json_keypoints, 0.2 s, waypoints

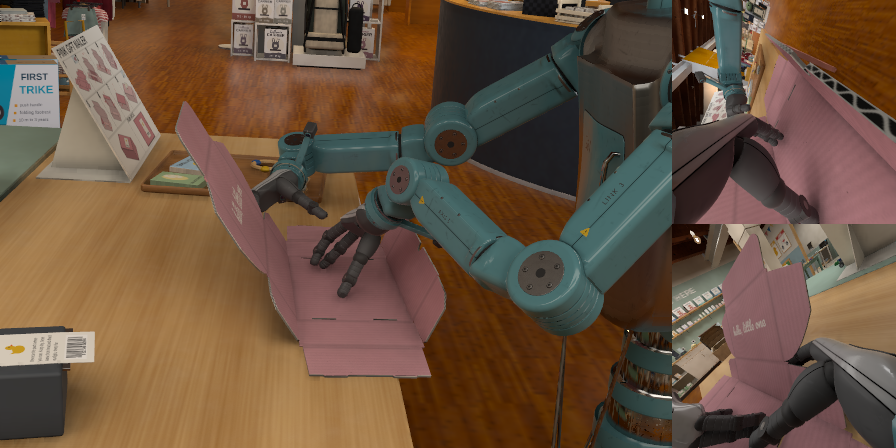R 597 -132 841, -44 85 -29, 90 40 -17, 96, tips 15 -12 123, 20 96 126, 4 106 125. L 524 -23 795, 48 11 -87, -26 97 -2, 96, tips 15 12 123, 21 -106 124, 4 -106 125. Base. Camera 578 1314 1310, -4 -95 -31, -100 2 6
{"right": {"points": [649.8, -234.7, 875.7, 545.3, -155.9, 850.6, 649.6, -109.0, 831.3], "thumb": [15.1, -12.0, 123.1], "index": [20.5, 96.0, 126.1], "middle": [4.2, 106.5, 125.1]}, "left": {"points": [466.5, -35.3, 899.4, 508.8, 33.5, 793.4, 538.8, -78.5, 796.1], "thumb": [15.3, 12.2, 122.6], "index": [20.7, -106.3, 124.0], "middle": [4.1, -106.3, 125.4]}, "base": [0.0, 0.0, 0.000]}

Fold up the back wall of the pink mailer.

{"right": {"points": [650.4, -234.9, 875.0, 545.9, -156.1, 850.0, 650.3, -109.2, 830.8], "thumb": [15.9, -12.3, 123.6], "index": [20.5, 95.9, 127.1], "middle": [4.2, 106.5, 125.0]}, "left": {"points": [468.4, -32.3, 893.5, 511.6, 31.4, 786.7, 539.1, -73.3, 790.3], "thumb": [18.6, 5.8, 124.6], "index": [21.0, -107.2, 123.6], "middle": [4.2, -105.8, 125.2]}, "base": [0.0, -0.1, -0.001]}
